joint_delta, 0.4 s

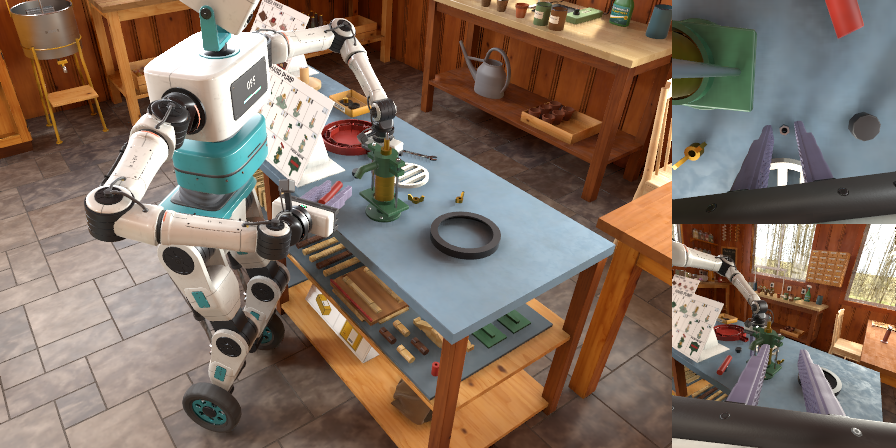R joints 65 81 -75 99 -10 62 -96, 444 -219 337, 16 98 -14, 99 -16 0, 40. L joints 87 60 -118 103 -99 60 -68, 413 326 19, 0 0 -100, -91 41 0, 30. Torso joints 384. Base. Camera 785 -1251 1037, -26 77 -59, 95 31 -1

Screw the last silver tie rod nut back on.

L494497499496497494497470 B500500500
